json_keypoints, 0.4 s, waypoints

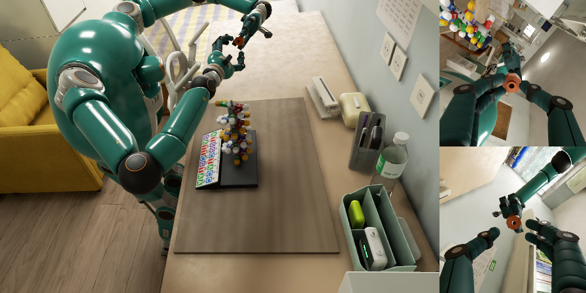R 437 17 1143, 35 94 0, -64 24 73, 40, tips 0 -29 145, 12 28 147, -12 27 146. L 457 75 1146, -35 -94 0, 47 -17 87, 20, tips 0 19 145, 12 -19 146, -12 -17 146. Base. Camera 498 -884 1588, -13 71 -69, 99 6 -13
{"right": {"points": [395.2, -95.4, 1142.5, 456.0, 10.1, 1120.6, 417.6, 24.2, 1164.4], "thumb": [0.0, -29.2, 145.3], "index": [11.5, 28.2, 147.0], "middle": [-11.5, 27.4, 146.1]}, "left": {"points": [499.1, 187.9, 1146.2, 466.8, 71.9, 1163.5, 448.1, 78.9, 1128.8], "thumb": [0.0, 18.8, 145.1], "index": [11.5, -19.1, 146.4], "middle": [-11.5, -17.5, 146.1]}, "base": [0.0, 0.0, 0.000]}

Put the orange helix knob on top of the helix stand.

{"right": {"points": [407.3, -60.4, 1144.4, 469.0, 44.2, 1120.9, 430.8, 59.3, 1164.9], "thumb": [0.0, -29.8, 145.5], "index": [11.5, 28.8, 146.9], "middle": [-11.5, 27.5, 146.0]}, "left": {"points": [499.2, 188.1, 1145.7, 463.3, 73.5, 1156.6, 451.6, 77.8, 1134.8], "thumb": [0.0, 3.1, 139.1], "index": [11.5, -6.4, 141.7], "middle": [-11.5, -5.8, 142.3]}}
